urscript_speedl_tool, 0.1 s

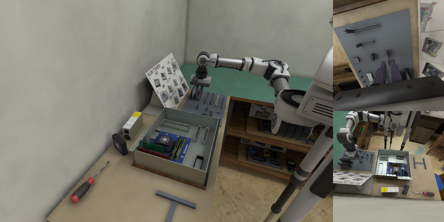R 197 525 947, 0 100 1, -94 0 35, 13. Base. Camera 623, 0 56 83, 100 0 0

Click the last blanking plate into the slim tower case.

speedl(in_tool([0.000, 0.000, 0.000, 0.00, 0.00, 0.00]), a=5)
rq_move(255)
set_base([0.000, 0.000, 0.00])
